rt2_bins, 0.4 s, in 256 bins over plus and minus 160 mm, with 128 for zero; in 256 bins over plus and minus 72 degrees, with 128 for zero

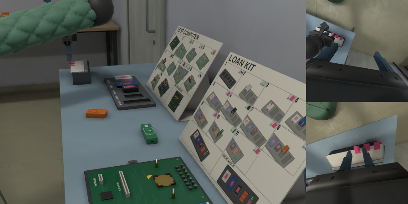R 584 335 103, 0 0 -100, 21 98 0, 32. L 532 519 358, 0 0 -100, 0 100 0, 110. Camera 323 -1234 466, 38 85 -36, 91 -41 0

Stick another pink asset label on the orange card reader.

0 123 128 108 128 128 128 196 128 128 128 128 128 128 0
